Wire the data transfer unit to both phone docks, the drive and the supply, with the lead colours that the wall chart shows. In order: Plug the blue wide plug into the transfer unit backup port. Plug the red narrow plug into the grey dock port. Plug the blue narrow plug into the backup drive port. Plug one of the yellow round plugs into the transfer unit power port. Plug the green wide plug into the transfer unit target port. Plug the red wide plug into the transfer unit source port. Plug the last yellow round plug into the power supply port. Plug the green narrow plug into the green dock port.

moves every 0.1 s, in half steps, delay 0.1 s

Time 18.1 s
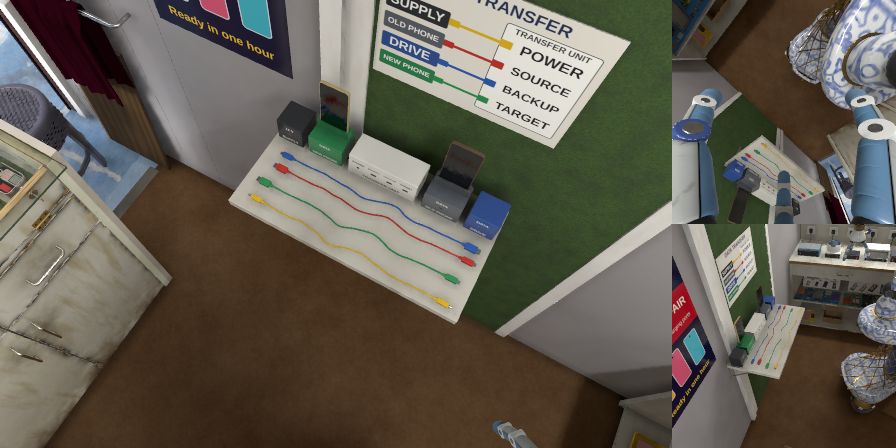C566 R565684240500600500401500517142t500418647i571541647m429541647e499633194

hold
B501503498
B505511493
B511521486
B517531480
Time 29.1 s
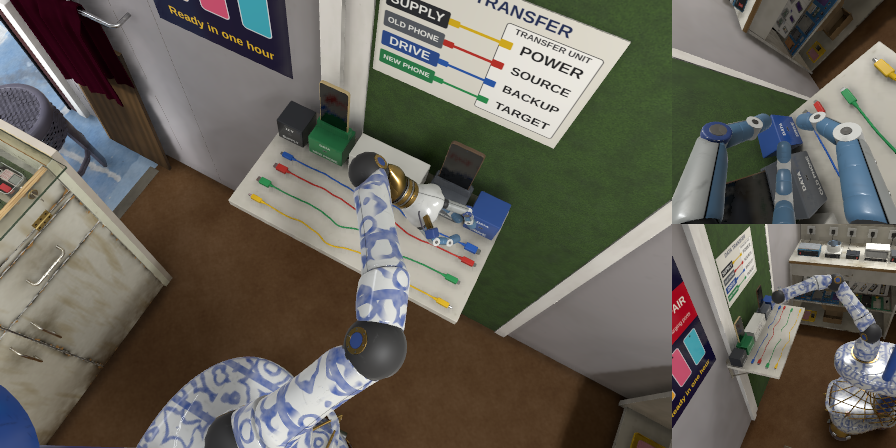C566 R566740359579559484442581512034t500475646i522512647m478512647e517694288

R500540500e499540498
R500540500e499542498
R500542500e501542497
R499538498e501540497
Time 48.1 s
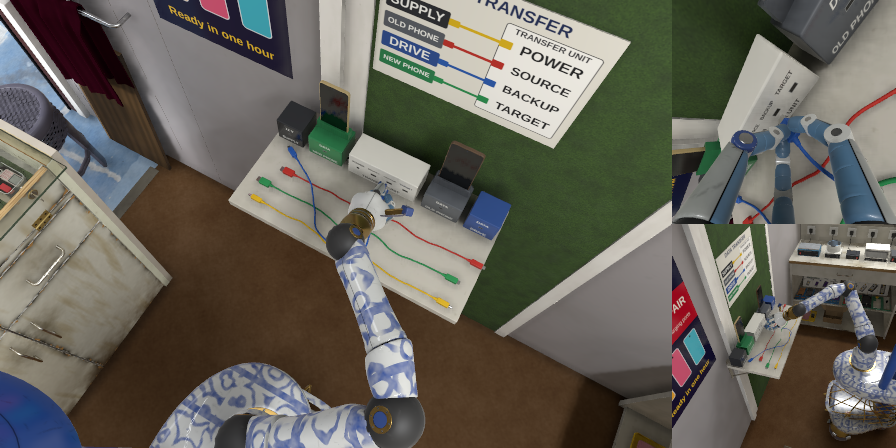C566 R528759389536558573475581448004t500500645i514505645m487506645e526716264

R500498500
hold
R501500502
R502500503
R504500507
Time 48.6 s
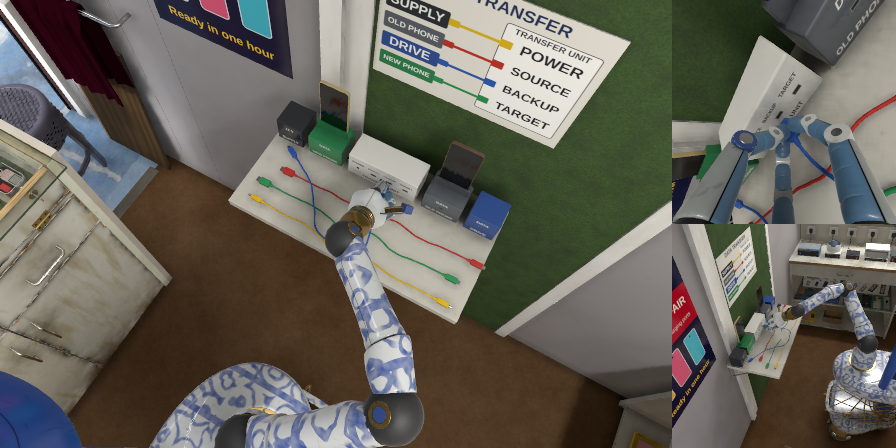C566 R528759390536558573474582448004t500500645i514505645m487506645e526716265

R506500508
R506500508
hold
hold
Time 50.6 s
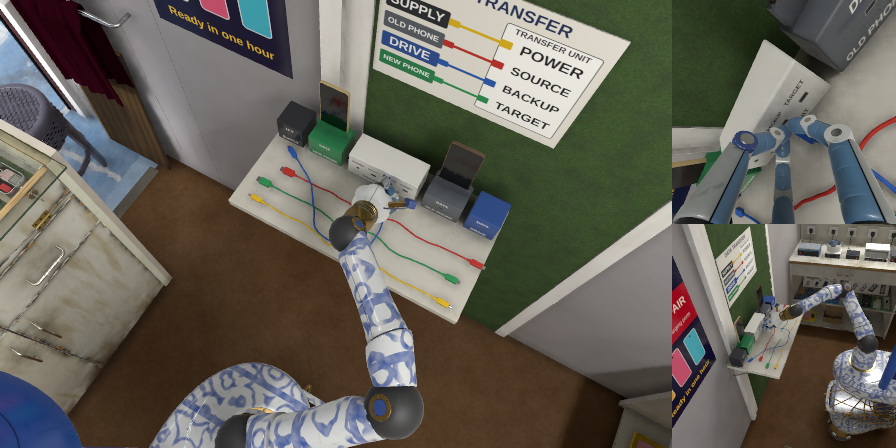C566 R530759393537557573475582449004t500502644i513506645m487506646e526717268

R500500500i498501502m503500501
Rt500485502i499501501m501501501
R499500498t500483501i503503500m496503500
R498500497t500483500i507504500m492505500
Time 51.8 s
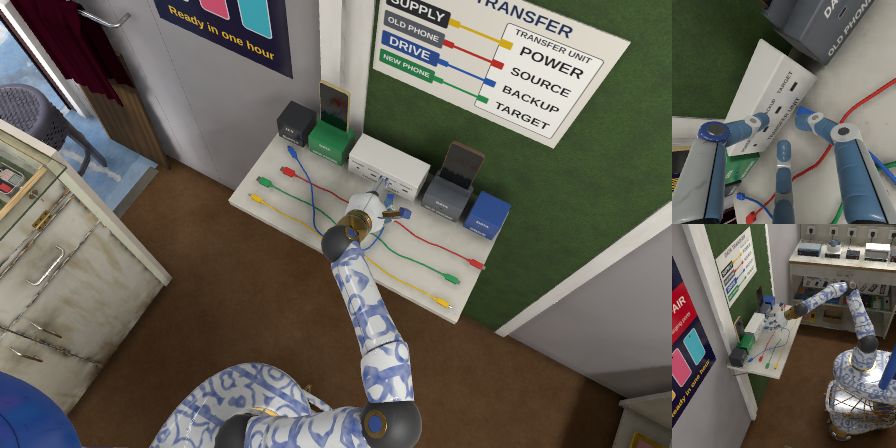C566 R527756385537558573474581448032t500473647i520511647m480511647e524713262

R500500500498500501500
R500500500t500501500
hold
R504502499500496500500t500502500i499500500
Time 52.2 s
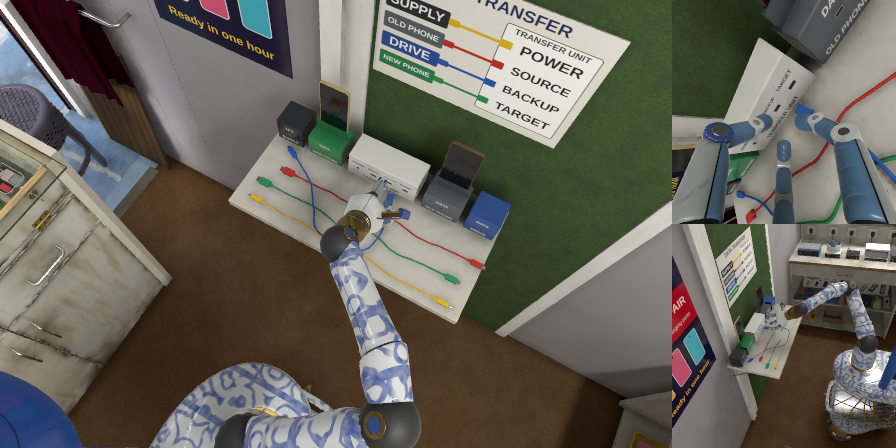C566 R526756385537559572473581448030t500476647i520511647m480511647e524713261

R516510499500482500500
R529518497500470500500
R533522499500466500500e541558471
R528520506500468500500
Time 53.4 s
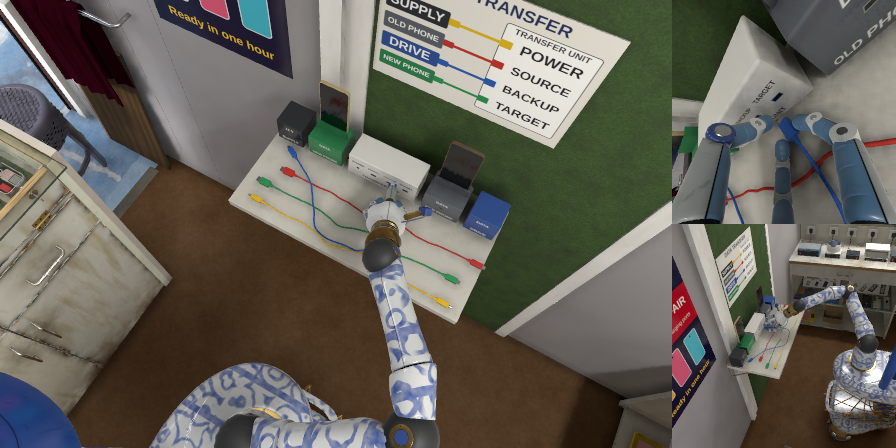C566 R533766388515559579490581442027t500478647i519508646m481508646e534727257

Ri500504501m500504501
Rm501505501
Rt500505500i497501501m503502501
R499506503t500506500i495500501m504501501
Rt500506500m504501501
Ri495500500m505501501
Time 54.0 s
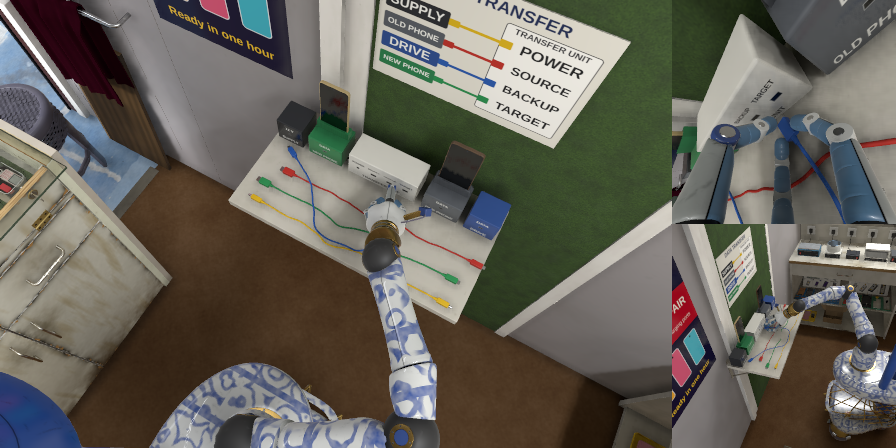C566 R533766388515559579490581442021t500482647i517507647m482507646e534727257

Rt500503499i496501499m503501500
Rt500500499i498502500m502502500
Ri497502500m503502500
R501504502m504503500
Rt500500501i496503500m505503500
R501506502
Rm506504500
Ri495504499
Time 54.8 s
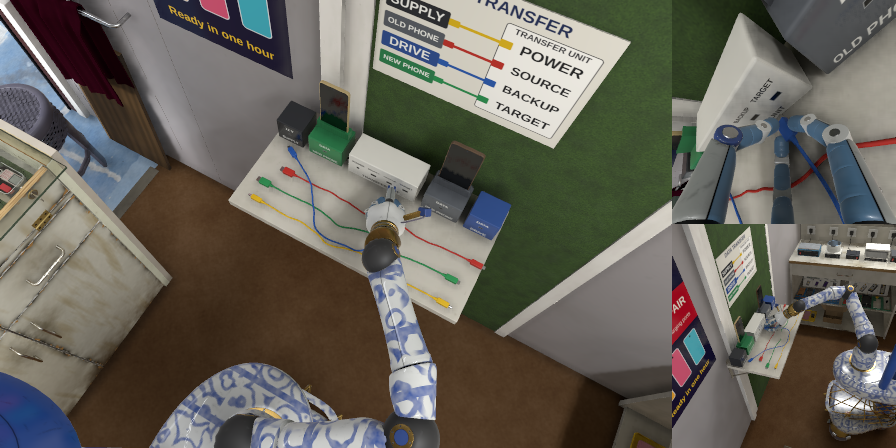C566 R533767388515559579490581442015t500485647i515505647m485505647e534728257

Rm506505500
Ri494505499m506506499
Rm507506499
Ri493506499
Rm507507499
Rt500505499i496503499m505504499
R501508502t500504499i493500498m507500498
R501510502t500507497i489497495m511497495
Rt500508495i484494492m516494492
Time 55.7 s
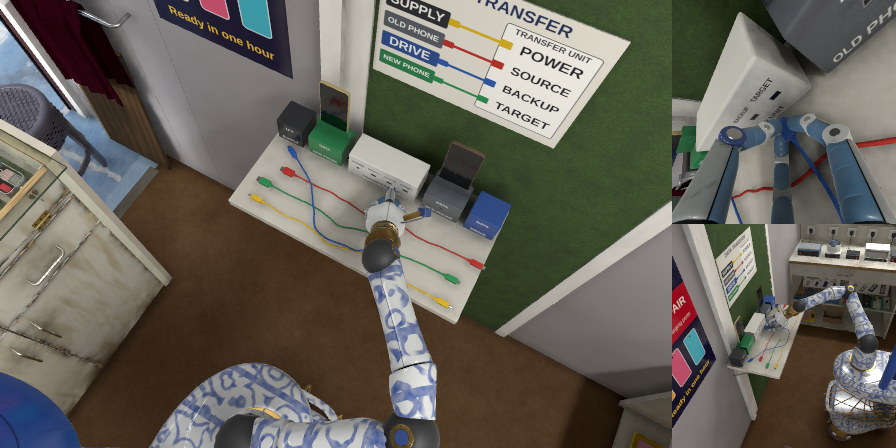C566 R533767388515559579490581442012t500489646i515505647m485505647e534728257

Rt500508495i483495491m518495491
hold
R501504502t500504498
hold
Rt500503498
hold
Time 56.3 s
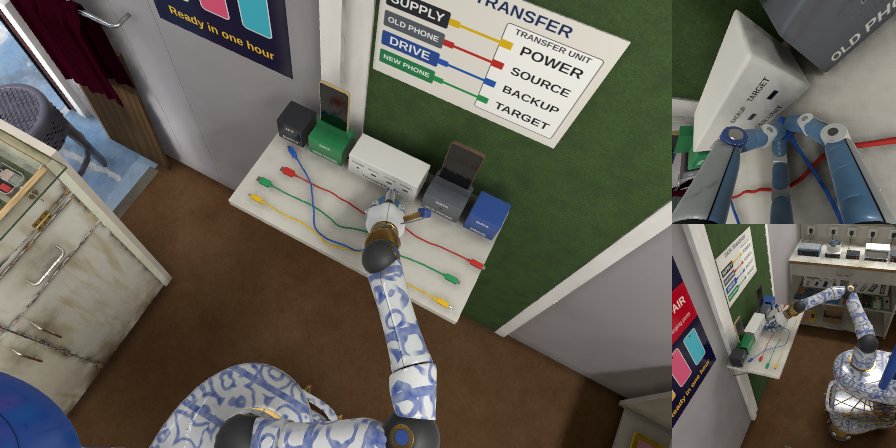C566 R533768388515559579490581442007t500494643i514502645m486501646e534728257

Ri483497492
R501502502
R500494500t500503499m518498492
R496486498500504500500
R486478493502516499500
R476476489502524499500i482497491m518496491
R478480493502524499500
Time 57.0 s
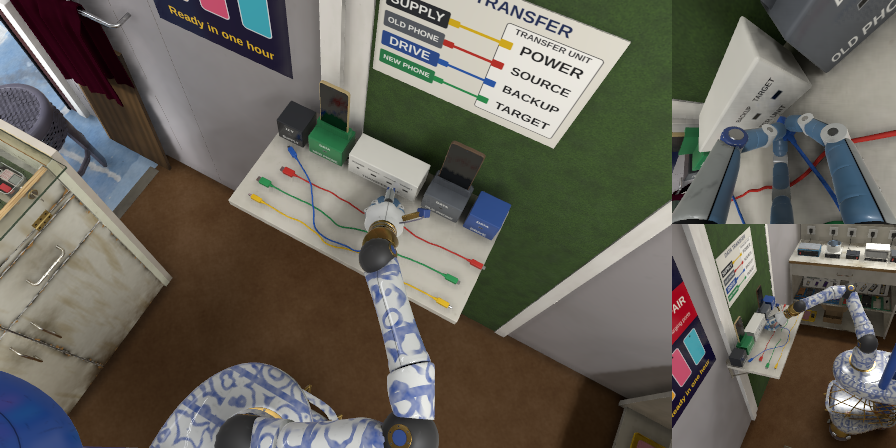C566 R532765387519559579487581443007t500494643i514502646m486502646e532724257

R486486500502522499500e483476518
R488488503502522499500
R488490503502520499500
R489492502502518499500t500502499i482498491
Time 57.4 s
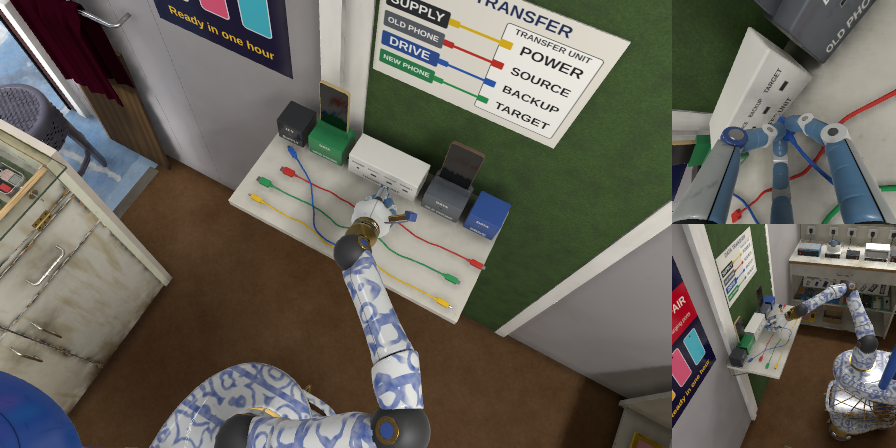C566 R528762386532557575478582447007t500494643i514502646m486502646e528718260

R492494503502516499500
Rm518497491
hold
hold
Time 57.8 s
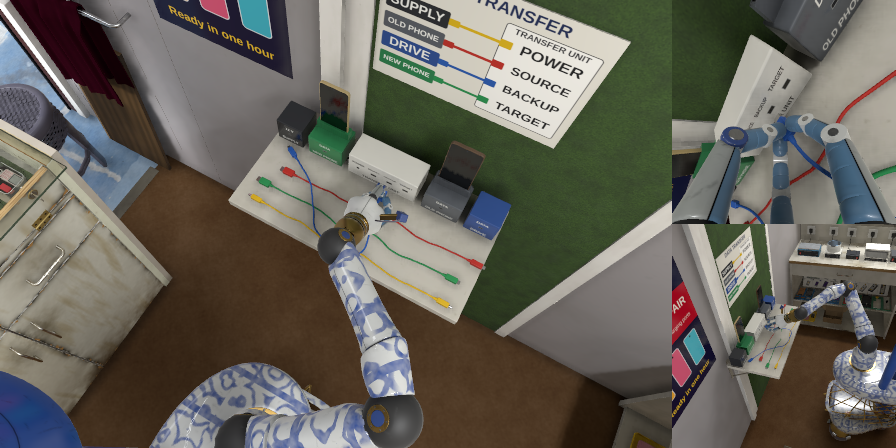C566 R527760387540556572473583450007t500494643i514503646m486502646e525715264

hold
R504498509
R508498516
R508498516
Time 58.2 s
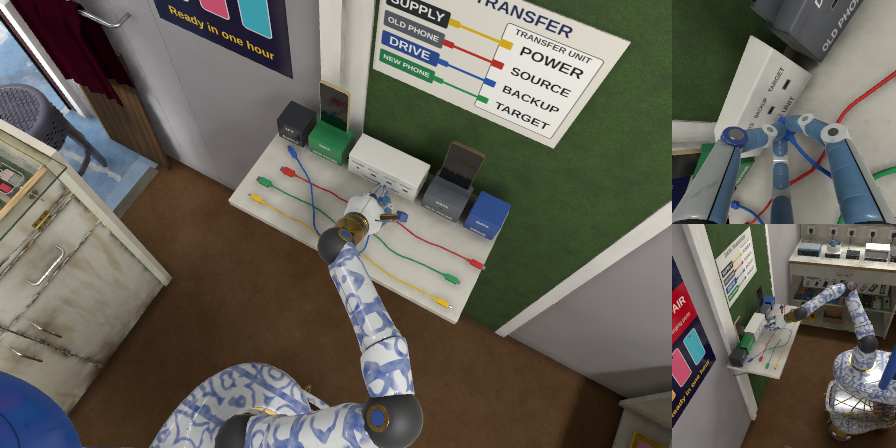C566 R527760387540556572473583450007t500494643i514503646m486502646e525715264

R507498510502500499500t500501499m519497490
R506498508
R504500509i481498491
R503500508t500501500
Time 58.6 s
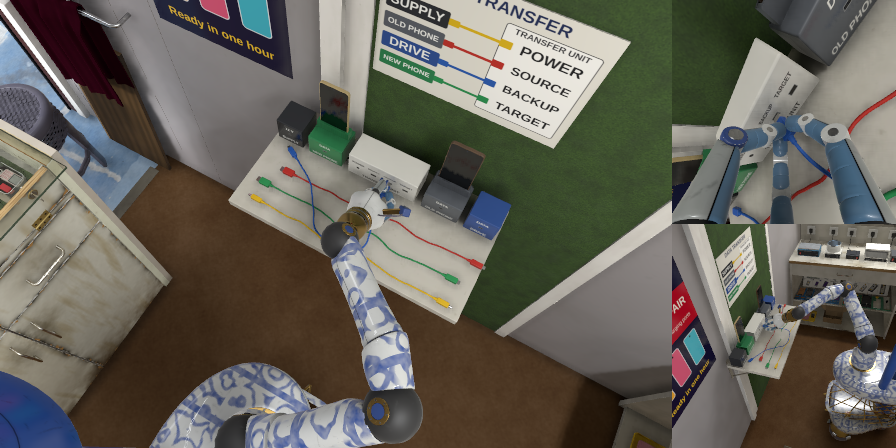C566 R529760390540556573474583451007t500494643i514503646m486502646e525716266

hold
hold
hold
R503500505t500502499i480496489m521496489
R506500508i479495489
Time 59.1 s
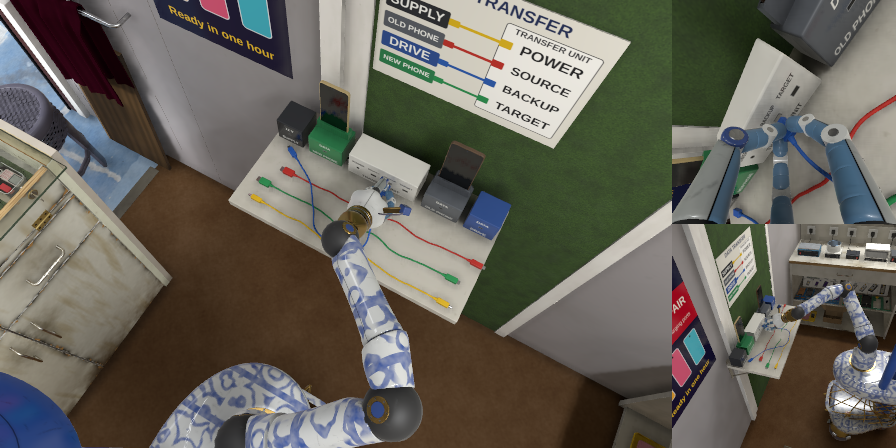C566 R529760390540556573474583451006t500494643i513503646m486503646e525716267

R508502512
R509502513
Rm522495489
hold
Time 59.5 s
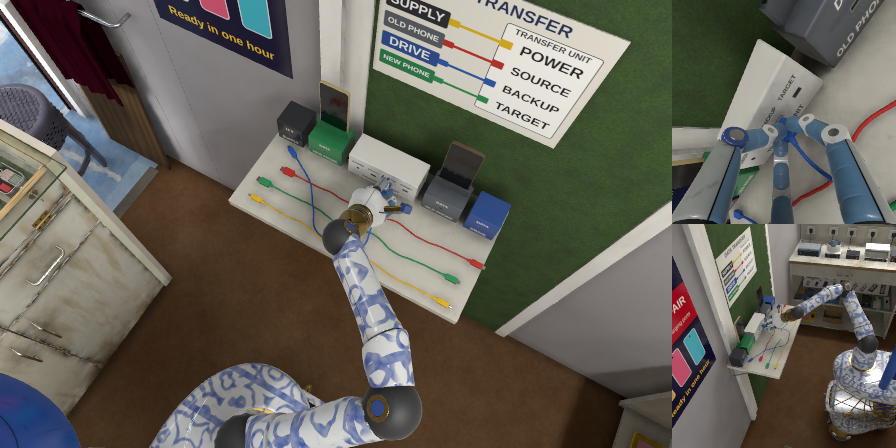C566 R529760391540556572474583451006t500495642i513504646m486503646e525716268

Rm522495488
hold
hold
R507504510i477494487m524494487
R509506513t500502499i476494486m524494486
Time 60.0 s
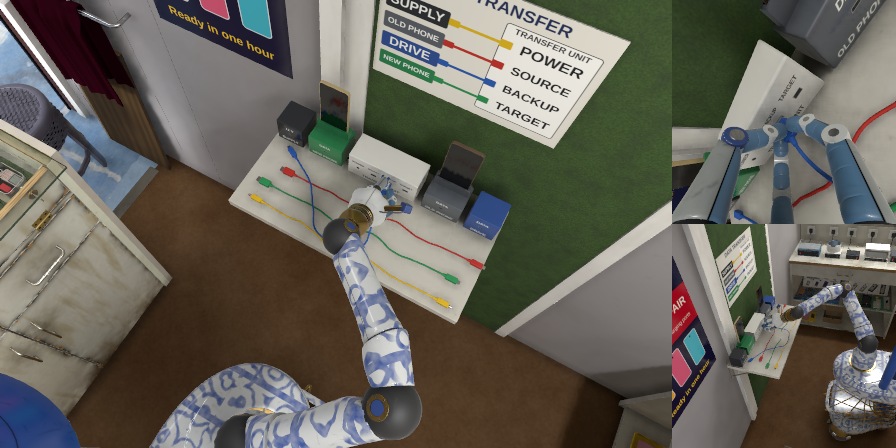C566 R529760391540556572474583451006t500495642i513504646m487503646e525716268

R510506515
R506504513
hold
Rt500501500
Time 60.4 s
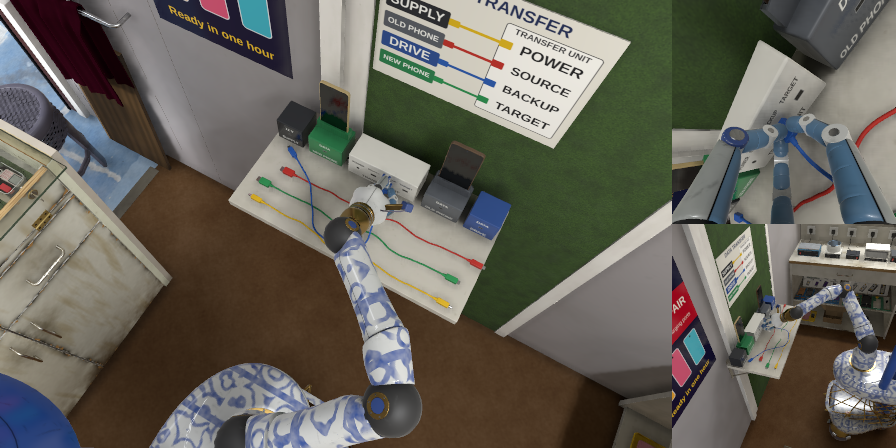C566 R530760392540556572474583451005t500496642i513504645m487503645e525716268

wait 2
R507504510m524494486
hold
R504502507
R500502500
R499502498
R498502497i475495486m525494486
hold
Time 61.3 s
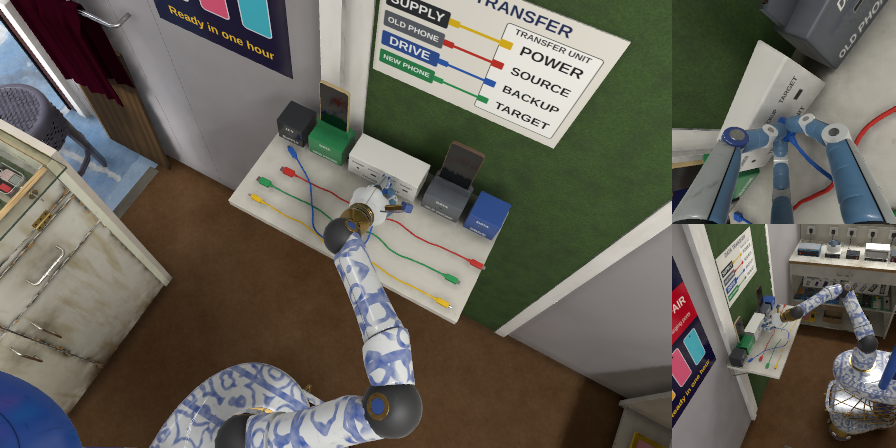C566 R530760392540556573474583451006t500495643i513503645m487503645e525716268

Rm525495486
hold
R499500498
Ri480496490m519496490
R500500500t500501500i493499497m507499497
R501500502t500499500i500501500m499500500
Ri501501500m499501500
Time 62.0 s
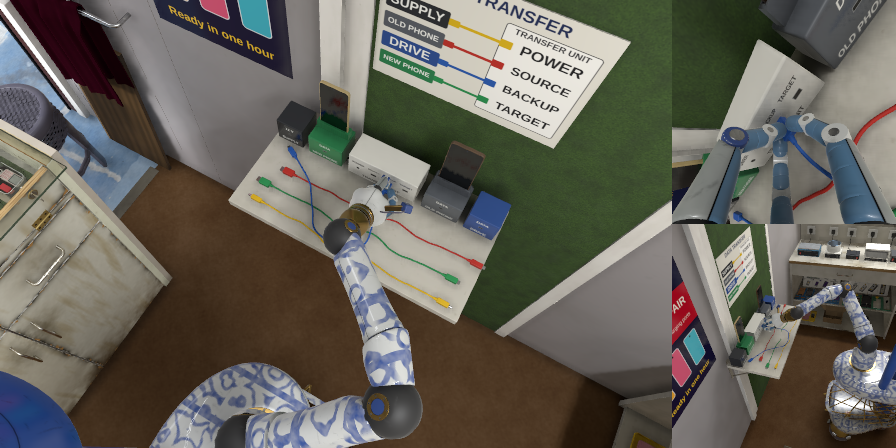C566 R530760392540556573474583451007t500494643i514503646m486503646e525716268

Rt500498500i501501500m499501500
R499500498t500497500i501501499m499501499
R498500497t500491501i504504500m496504500
R496496493t500489502i504506500m496506500
R496492491500502500500t500491502i502505501m498505501e503500493
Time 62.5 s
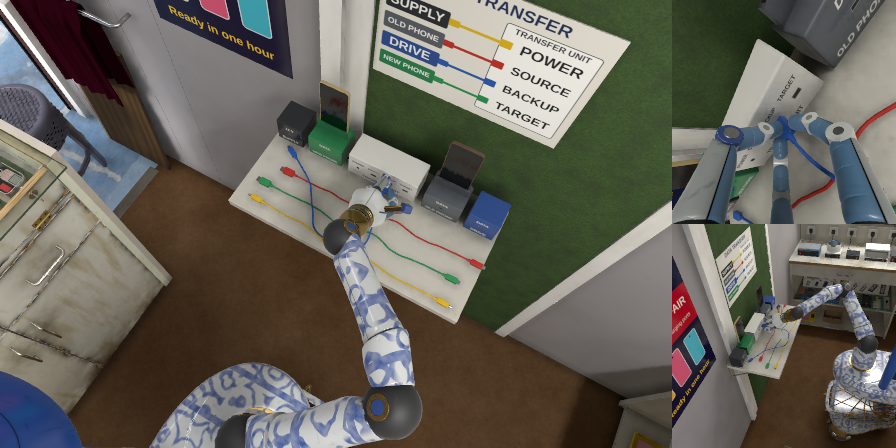C566 R529760391540556573474583451017t500488644i518506646m483505645e525716267

R494484484500508500500t500495502i499503501m501503501e496492493
R497476478500516500500
R504466463499532503500
R516464451499546503500t500499500m500501500
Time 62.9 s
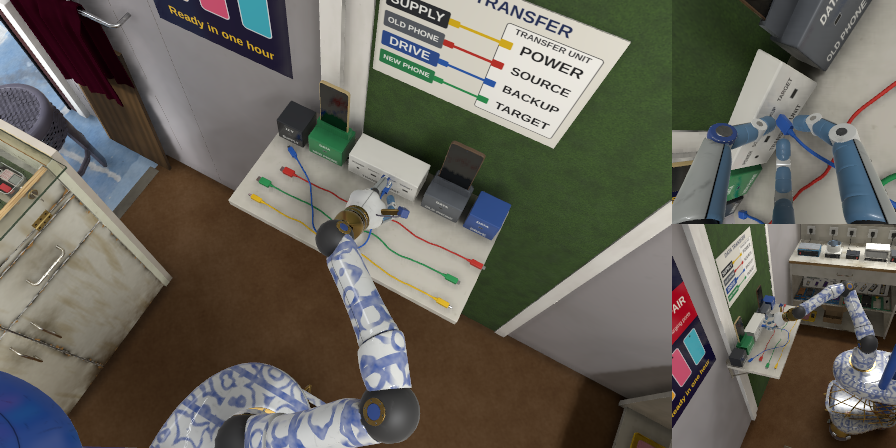C566 R529757388544556570471583453024t500481646i518510647m482509646e524713266

R528468445500556500500t500503499i495498498m504498498
R537476447498562501500t500499500i499500500m500501500
R542482448498564501500t500503499i496498498m504498498
R546488450498564501500t500499501i502501501m499501501e474486541
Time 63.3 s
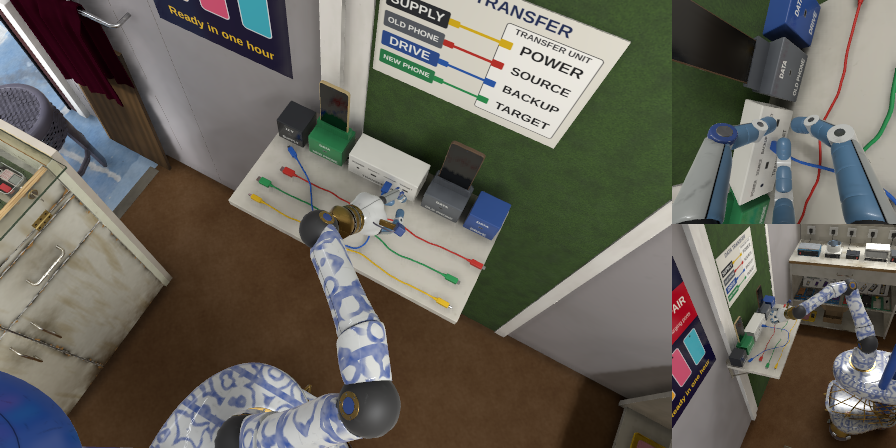C566 R536750375569557545452582470021t500481646i515509646m484509646e515705268

R552494451498564501500
R554500452498564501500i502501501
R556502453500564500500
R558506457500562500500
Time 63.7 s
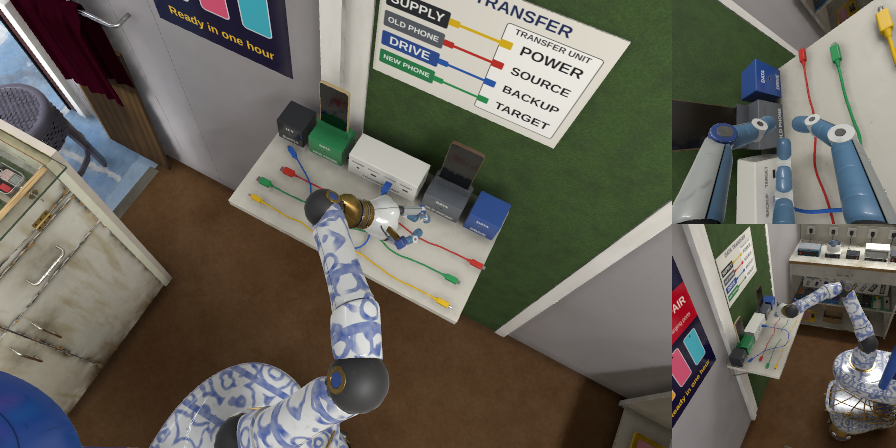C566 R547749364581558511443582494023t500481647i516510646m484510646e511703276

R560512460498562501500
R561520462498562501500e499534563
R564528467498560501500e492534568
R562534473497554499500e492538568
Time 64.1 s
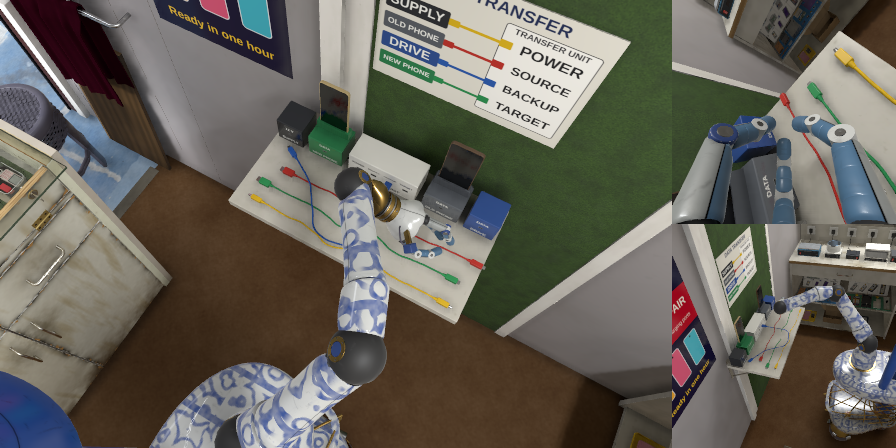C566 R560753354577559474444581519023t500481647i516510646m483510646e511708287

R547534483499540498500e494534557
R532530493499524498500e493528540
R516516499501512497500e496516522
hold
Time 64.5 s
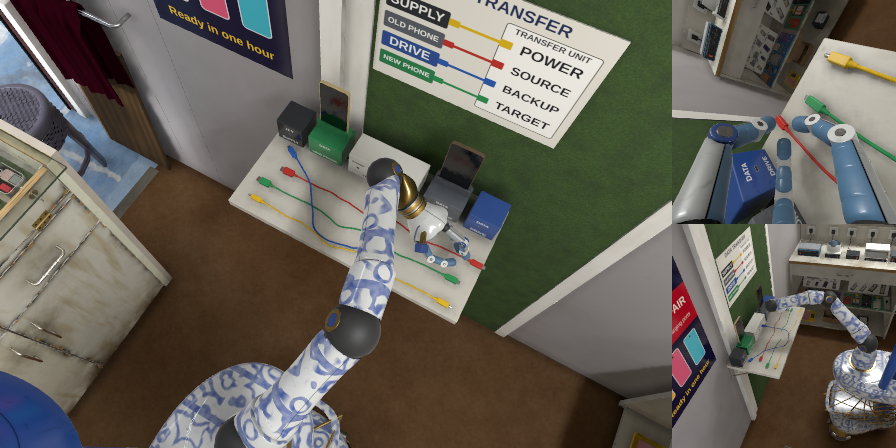C566 R569759351567559455451581532023t500481647i516510646m483510646e509715299

R500500500500500500500
hold
hold
R535510498500492500500
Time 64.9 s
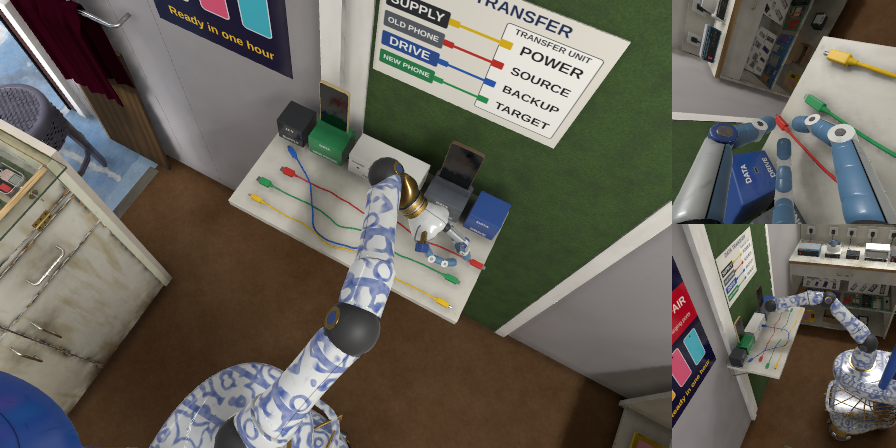C566 R569760351567559455451581532023t500481647i516510646m483510646e509716300

R565520497500484500500
R558526493500486500500
R529524493
R509524496
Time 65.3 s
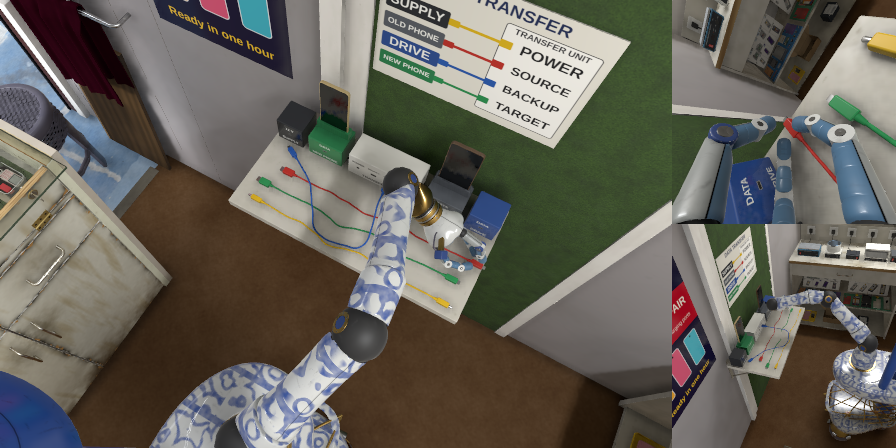C566 R579764350571558460449581528023t500481647i516510646m483510646e512717298

R503522498
R500514500
hold
Ri501503501m500503501
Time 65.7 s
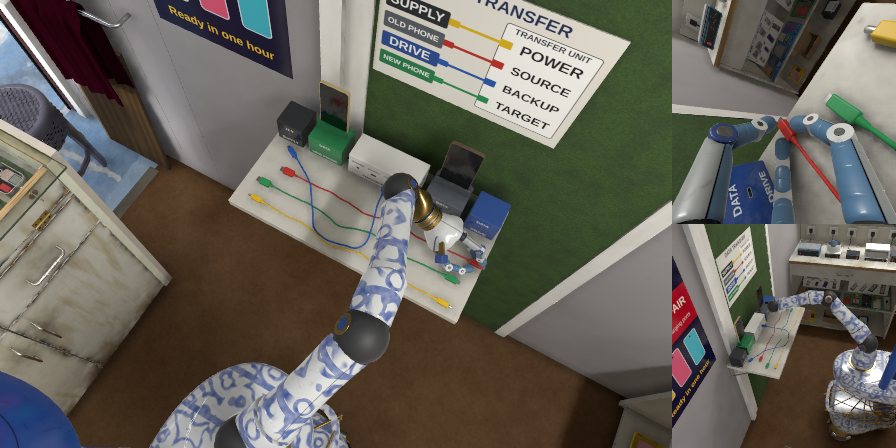C566 R579767350571558460449581528021t500481647i516507646m483507646e513718297

Ri501504501m499504501
Rt500503500i499502501m502502501
Rt500505500i496501501m504501501
R503506501t500505500m504500501
R503508501t500505500i496500501m505500501
Rt500502499i497501499m503501499
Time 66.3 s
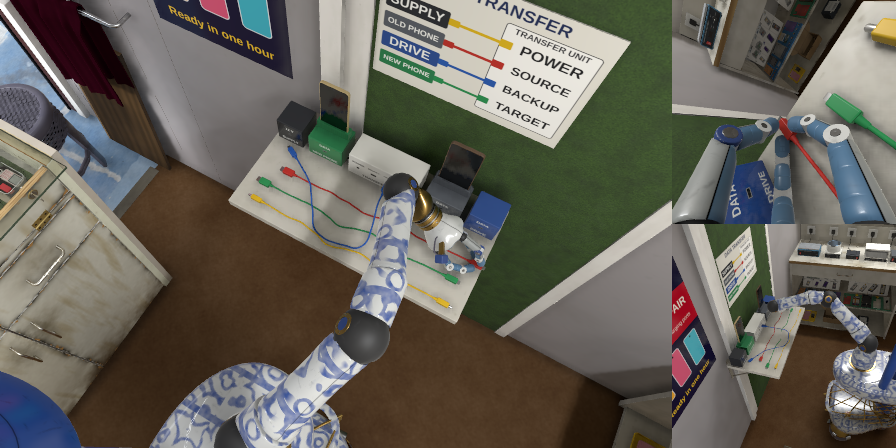C566 R579767350571558460449581528013t500486647i514505646m486505646e514718297

R502506499t500505498i493499497m507499497
R502506499t500507496i489497494m511497494
Rt500508495i487497493m513497493
Rt500502498i491499496m509499496
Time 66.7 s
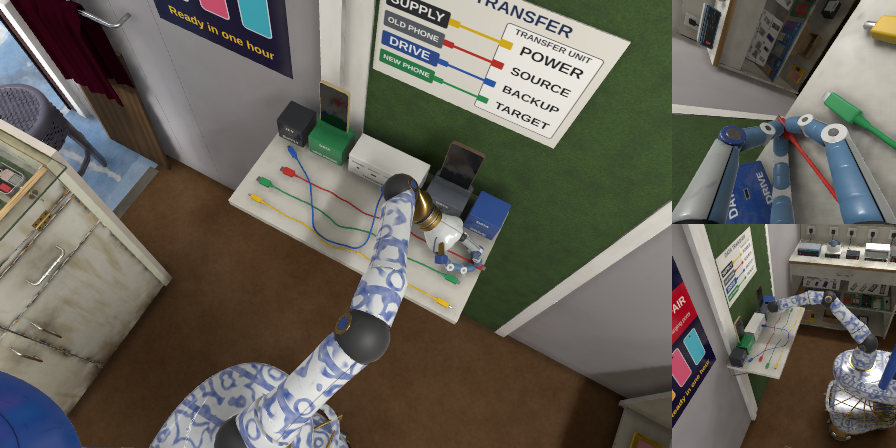C566 R579768350571558460449581528006t500492644i512502645m488502645e514718297

Rt500503498i488498494m512498494
R502504499t500502499
hold
R502504499i488499495
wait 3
R502488499m513499494
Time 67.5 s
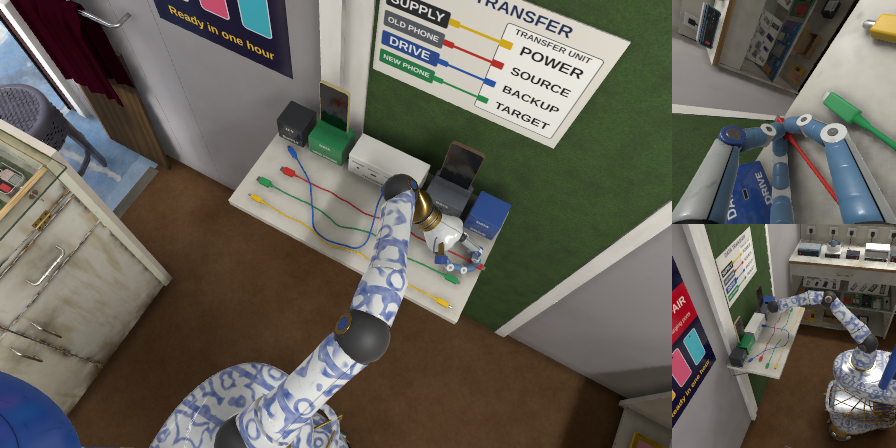C566 R579768350571558460449581528005t500493643i512501644m488501644e514718297

R502472499
R498462501502494503500
R495464503504484507500i487498494
R489460505505470511500
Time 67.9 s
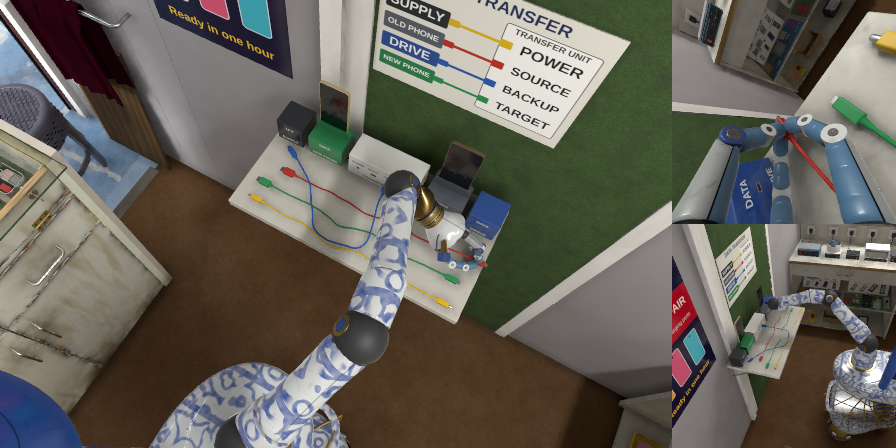C566 R579763351571560463446580527005t500493643i512502645m488502645e513716296

R479456509506456516500t500501500
R471460514505446518500
R469470518503442519500e495458424
R468480521502442518500
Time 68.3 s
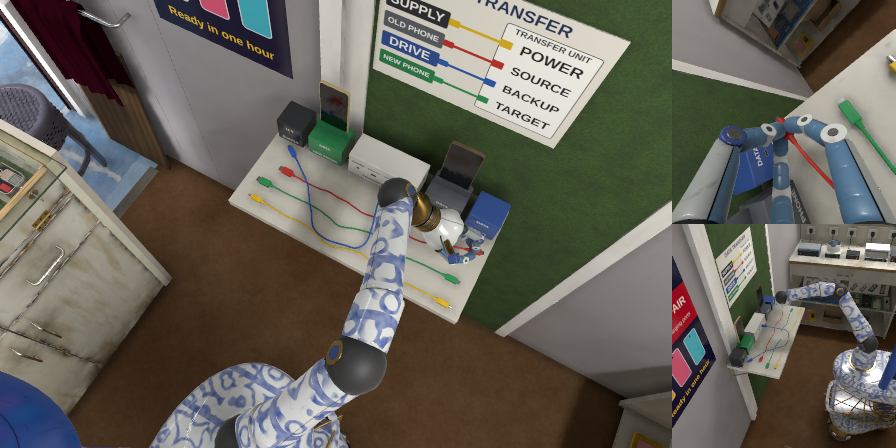C566 R576756353572568485434574513005t500493643i512502645m488502645e510706283

R468486521500442514500
R467492522500442507500
R466496525500440500500
R466500525503440493500e502490438
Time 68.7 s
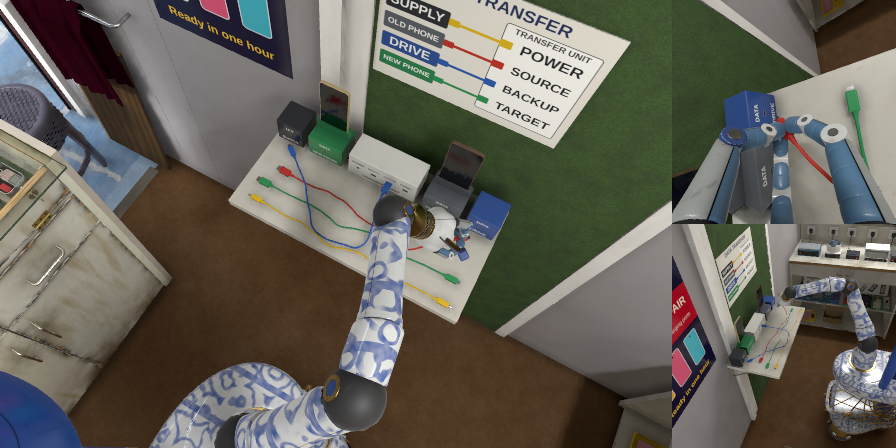C566 R567753359565574518429567479005t500493643i512502645m488502645e509700270

R466504525507440488500e505496435
R469510523512442485500e507502435
R471516524514442486500
R476524525514442488500
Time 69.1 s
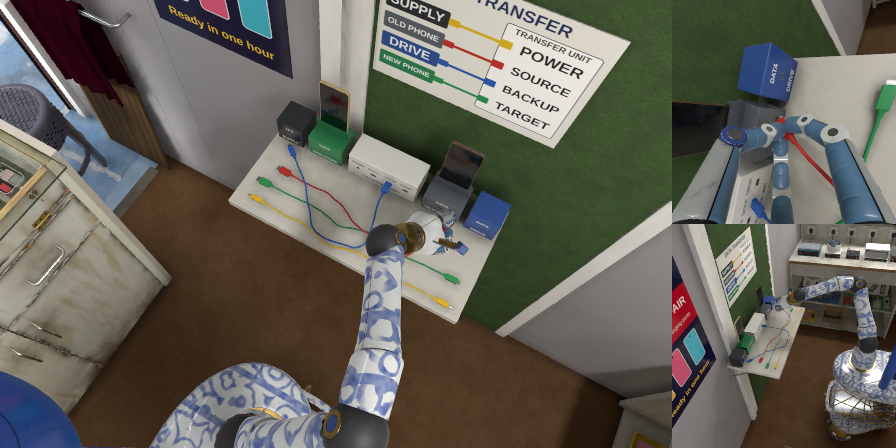C566 R560754365558566548450575456005t500493643i512502645m488502645e510699257

R481530525512446492500
R489530519508460494500
R497524514505474497500i486499493
R500516507
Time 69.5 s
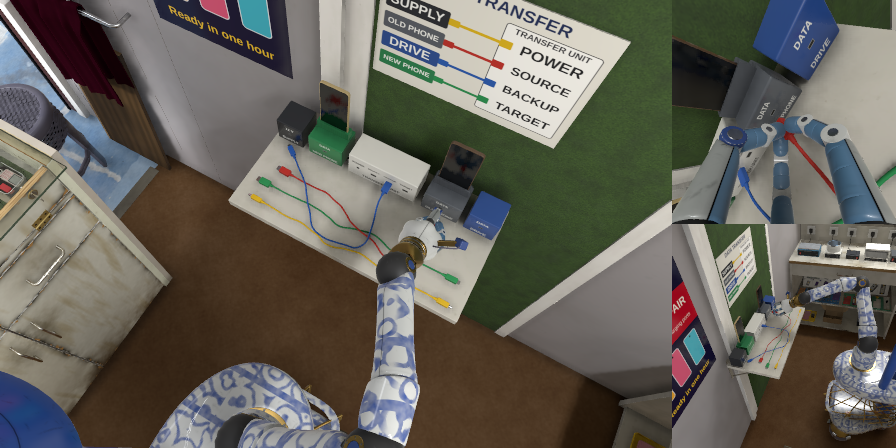C566 R556759371542559569471581448005t500493643i512502645m488502645e516704249

R501506502501496502500m513499494
hold
hold
hold
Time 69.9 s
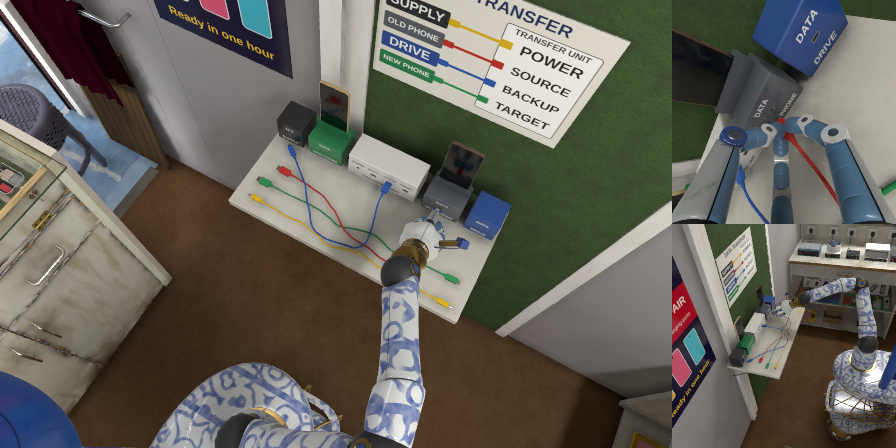C566 R556760371539559571472581448005t500493643i512503645m488502645e518707248

hold
R506500508503502498500
R508498516505506497500
R508498516
R505498511i486498493
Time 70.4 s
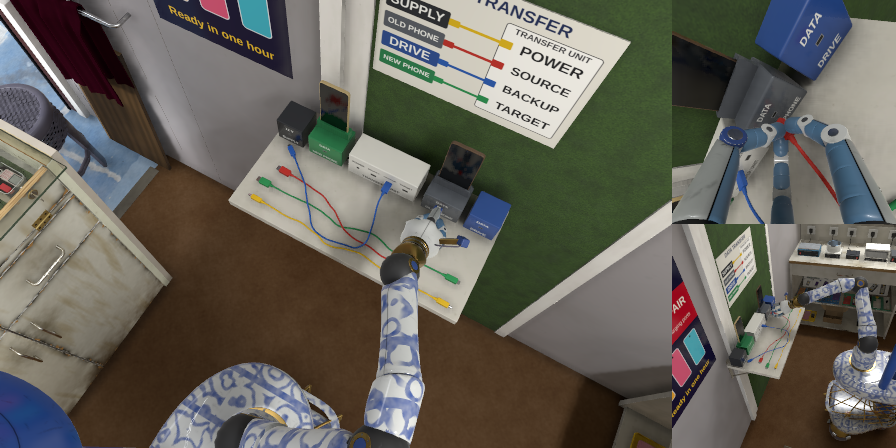C566 R557760373542557571472582450005t500494643i512503645m488502645e518706250

R506500508
R504500509
R504500507
Ri487498494
